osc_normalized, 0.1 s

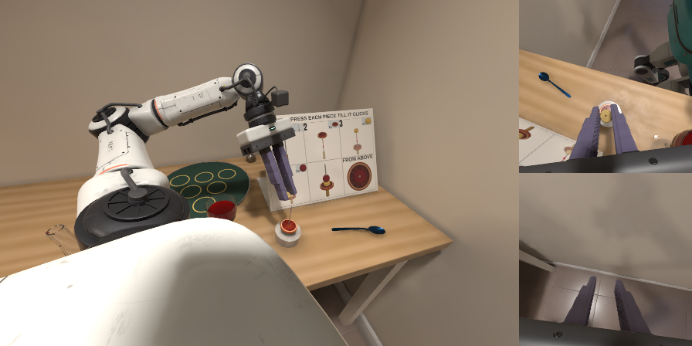R 479 -312 198, 40 -7 -91, -16 -99 0, 34. L 312 331 150, 13 -50 -86, -97 -25 -1, 19. Base. Head 63 34. Camera 110 79 423, 38 74 -56, 89 -45 0

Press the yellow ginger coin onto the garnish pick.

[0.000, 0.000, 0.000, 0.000, 0.000, 0.000, 0.47, 0.009, -0.028, -0.016, 0.000, 0.000, 0.000, 1.00, 0.000, 0.000, 0.000, 0.000, 0.000]
